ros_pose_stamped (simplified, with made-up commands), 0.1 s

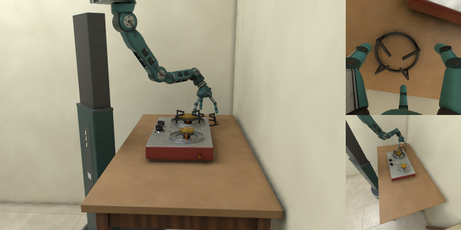R 574 -81 89, 0 0 -100, -56 83 0, 145, tips 0 -82 152, 69 40 152, -70 40 152. Base. Camera -673 -1461 527, 57 79 -24, 81 -59 -1
pose: {position: {x: 0.5735, y: -0.0808, z: 0.0888}, orientation: {x: 0.291, y: -0.957, z: 0.001, w: 0.000}}
gripper: {position: 0.1450}
thumb: {thumb_x: 0.0000, thumb_y: -0.0817, thumb_z: 0.1524}
index: {index_x: 0.0695, index_y: 0.0401, index_z: 0.1525}
middle: {middle_x: -0.0698, middle_y: 0.0403, middle_z: 0.1523}
base: {forward: 0.0000, left: 0.0000, turn_left: 0.000}

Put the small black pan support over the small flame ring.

pose: {position: {x: 0.5748, y: -0.0796, z: 0.0846}, orientation: {x: 0.299, y: -0.954, z: 0.000, w: 0.001}}
gripper: {position: 0.1444}
thumb: {thumb_x: 0.0000, thumb_y: -0.0802, thumb_z: 0.1523}
index: {index_x: 0.0695, index_y: 0.0399, index_z: 0.1525}
middle: {middle_x: -0.0698, middle_y: 0.0401, middle_z: 0.1524}
